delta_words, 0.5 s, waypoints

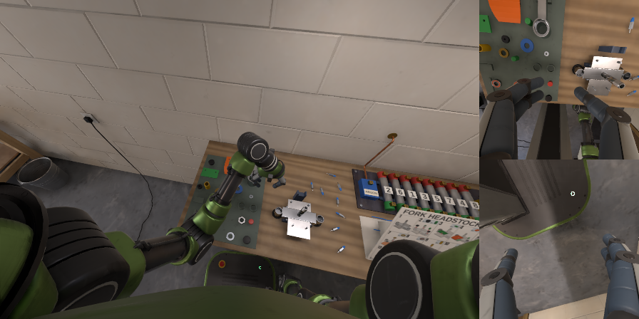R 205 1188 -86, 3 100 8, 37 -9 92, 126, tips 0 -75 146, 12 74 147, -12 74 147. L 107 651 301, 0 100 0, 98 0 -22, 46, tips 0 32 146, 12 -31 147, -12 -31 147. Base. Camera 1727, 0 84 54, 100 0 0

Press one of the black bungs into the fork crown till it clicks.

R right 0 tipaway 0t500500500 L left 14 down 23 near 30 open 1t500500500i500500500m500500500
